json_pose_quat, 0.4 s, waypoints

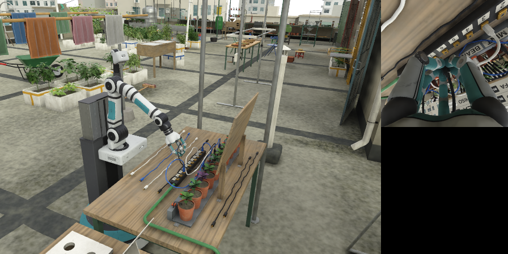R 574 -18 107, 56 3 -83, 83 0 56, 10, tips 0 -11 141, 10 -2 145, 9 9 143, -11 9 142, -12 -1 145. Base. Camera 1269 -1428 983, -38 83 -40, 91 42 3
{"arm": {"position": [0.574, -0.018, 0.107], "rotation": [0.198, 0.672, 0.680, 0.216], "gripper": 0.010, "thumb": [0.000, -0.011, 0.141], "index": [0.010, -0.002, 0.145], "middle": [0.009, 0.009, 0.143], "ring": [-0.011, 0.009, 0.142], "little": [-0.012, -0.001, 0.145]}, "base": [0.000, 0.000, 0.000]}

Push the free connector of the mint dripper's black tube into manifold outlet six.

{"arm": {"position": [0.603, -0.018, 0.082], "rotation": [0.198, 0.672, 0.681, 0.215], "gripper": 0.029, "thumb": [0.000, 0.014, 0.119], "index": [-0.034, 0.011, 0.095], "middle": [-0.016, -0.022, 0.101], "ring": [0.015, -0.021, 0.104], "little": [0.034, 0.010, 0.094]}}
